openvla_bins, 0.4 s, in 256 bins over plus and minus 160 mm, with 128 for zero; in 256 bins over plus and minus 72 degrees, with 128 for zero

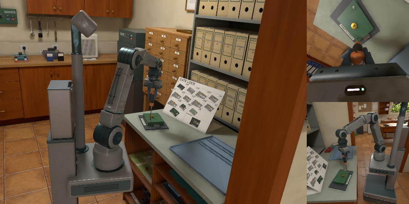R -9 -28 1650, -8 93 36, 93 20 -31, 32. Base. Camera 750, 7 -94 -35

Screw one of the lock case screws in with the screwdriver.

127 128 129 122 212 160 51 128 128 128
